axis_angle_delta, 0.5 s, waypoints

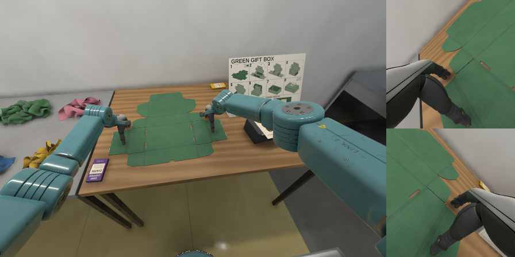R 689 -180 803, -7 0 -100, 100 2 -7, 96, tips 15 -12 123, 21 106 124, 4 106 125. L 679 241 803, -7 0 -100, -100 -2 7, 96, tips 15 12 123, 21 -106 124, 4 -106 125. Base. Head -8 47. Camera 149 -12 1359, 67 -10 -73, -15 -99 0

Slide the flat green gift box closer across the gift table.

right position: 0.0 0.0 -0.6; rotation: -0.09 -0.94 -0.32 0.2; thumb: 0.0 0.0 0.0
left position: -0.1 0.0 -0.5; rotation: 0.17 -0.98 0.12 0.1; thumb: 0.0 0.0 0.0; index: 0.0 0.0 0.0; middle: 0.0 0.0 0.0
base: 0.0 0.0 0.0
